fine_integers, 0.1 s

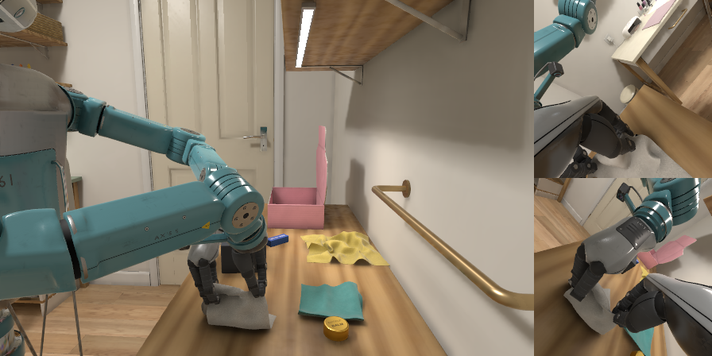R 581 -24 79, 15 3 -99, 6 100 4, 0, tips 15 43 124, 22 51 126, 5 42 123. L 497 -17 58, 14 -4 -99, 6 100 -3, 1, tips 14 -34 125, 21 -50 126, 4 -51 126. Base. Camera 637 -543 378, -7 98 -19, 100 7 0
58084,-2377,7862,871,29932,520,0,1468,4312,12351,2199,5078,12580,459,4173,12290,49718,-1742,5773,912,30011,-580,97,1428,-3450,12534,2112,-4986,12551,362,-5108,12584,0,0,0

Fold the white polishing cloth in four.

58058,-3483,6862,889,29940,509,37,2090,7904,10124,1819,2265,10980,546,3286,11711,49704,-2949,4574,900,29987,-606,0,1648,-4856,12136,2009,-4116,12254,428,-4660,12382,-5,-1,0
